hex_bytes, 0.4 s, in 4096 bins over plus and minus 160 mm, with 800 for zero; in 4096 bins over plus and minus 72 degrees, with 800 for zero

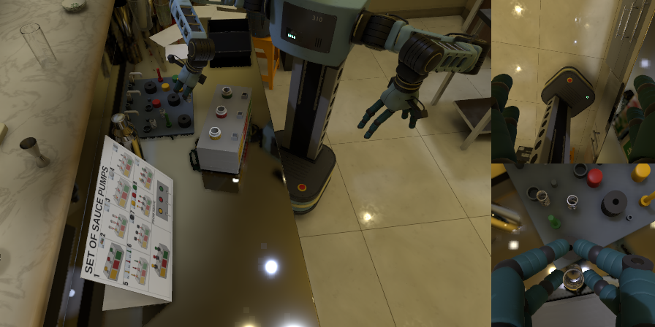R -230 823 955, -41 90 15, 34 -1 94, 3, tips 18 -11 129, 19 8 128, -19 17 131, -19 -17 131. L 381 663 634, 0 100 0, -96 0 -27, 112, tips 19 66 131, 19 -66 131, -19 -66 131, -19 66 131. Base. Camera 1000, 0 80 60, 100 0 0

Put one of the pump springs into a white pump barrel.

5DD53D54E8A88026BBF9F8008008008008008008008008008008008008047FE802800800800000800800800800800800800800800800800800800800800
